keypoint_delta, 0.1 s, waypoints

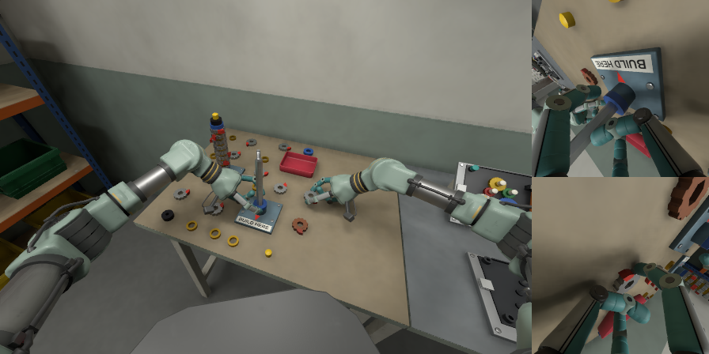R 167 547 481, -60 74 30, -66 -67 33, 46, tips 0 28 102, 29 15 151, -29 15 151. L -34 510 427, 71 70 -8, -70 71 8, 55, tips 0 -28 103, 34 -20 147, -34 -20 147. Base. Head -9 43. Camera 554, 0 68 73, 100 0 0

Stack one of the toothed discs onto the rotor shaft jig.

R500492499492492505511512496t500500499i490496497m509497498 L490490502496504499503498498i500500500m499500500 B500500500 E504501
